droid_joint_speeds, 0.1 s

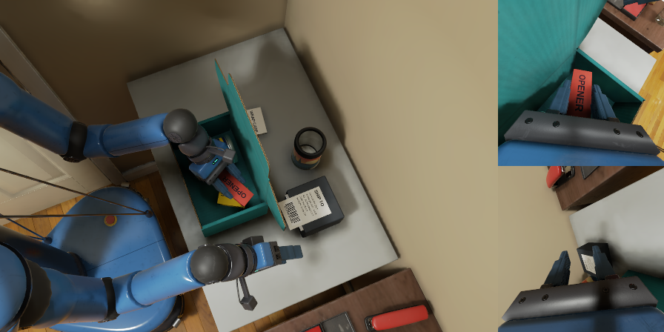R joints 10 1 131 0 -83 -90, 548 -302 174, 75 -14 -64, -63 12 -77, 44. L joints -27 12 112 21 -90 152, 501 -90 122, 30 -57 -77, -88 -48 0, 39. Torso joints 627. Base. Camera 400 -407 1301, 13 28 -95, 92 -40 0

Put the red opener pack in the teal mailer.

[0.00, 0.00, 0.00, 0.00, 0.00, 0.00, 0.53, 0.00, -0.16, -0.26, 0.01, 0.39, -0.15, 0.61, 0.000, 0.000, 0.000, 0.00]
